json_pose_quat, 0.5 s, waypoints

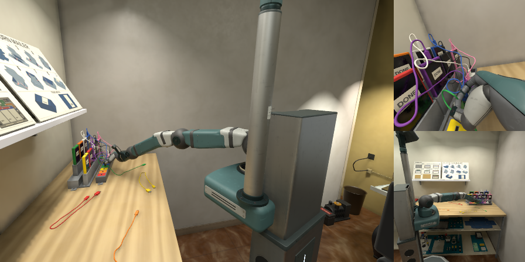R 855 385 57, 36 76 -54, 91 -41 2, 0, tips 20 36 105, 20 45 104, 7 45 63. Base. Camera -363 604 501, 78 -59 -20, -60 -80 3
{"arm": {"position": [0.855, 0.385, 0.057], "rotation": [0.253, -0.734, -0.480, -0.410], "gripper": 0.000, "thumb": [0.020, 0.036, 0.105], "index": [0.020, 0.045, 0.104], "middle": [0.007, 0.045, 0.063]}, "base": [0.000, 0.000, 0.000]}

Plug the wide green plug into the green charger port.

{"arm": {"position": [0.855, 0.386, 0.060], "rotation": [0.253, -0.736, -0.480, -0.405], "thumb": [0.018, 0.039, 0.105], "index": [0.019, 0.053, 0.105], "middle": [0.006, 0.044, 0.067]}, "base": [0.000, 0.000, 0.001]}
